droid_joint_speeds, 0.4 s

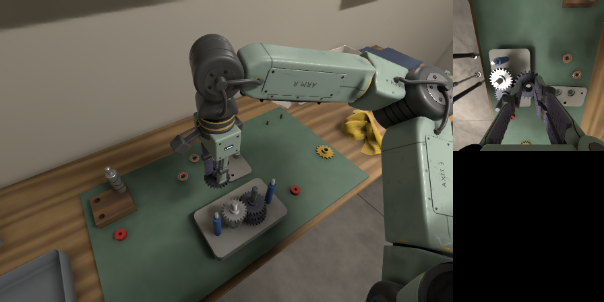R joints 51 112 -68 112 -62 100 -19, 621 79 1020, 1 0 -100, 100 -4 1, 22. Torso joints 618. Base. Camera 369 227 1421, 54 -37 -75, -55 -83 1

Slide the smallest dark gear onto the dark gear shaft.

[0.48, -0.03, 0.36, 0.36, 0.25, 0.11, 0.16, 0.90, 0.000, 0.000, 0.000, 0.000]
